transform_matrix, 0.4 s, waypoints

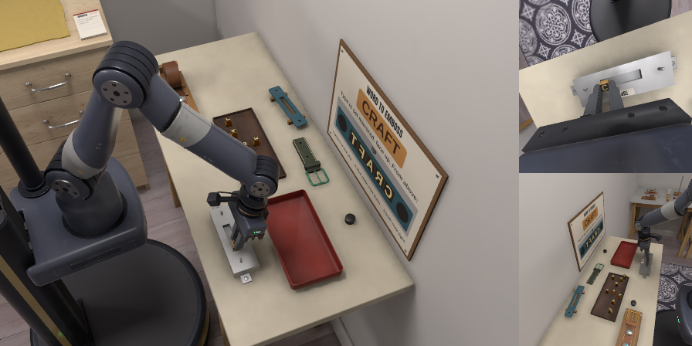R 344 -259 56, -28 2 -96, 9 100 0, 15. Base. Camera 116 -862 1117, 27 56 -78, 90 -44 0
matrix: -0.956 0.088 -0.279 0.344 0.085 0.996 0.022 -0.259 0.280 -0.003 -0.960 0.056; gripper: 0.015
base: 0.000 0.000 0.000

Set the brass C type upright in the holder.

matrix: -0.956 0.088 -0.279 0.343 0.086 0.996 0.021 -0.259 0.280 -0.003 -0.960 0.046; gripper: 0.007
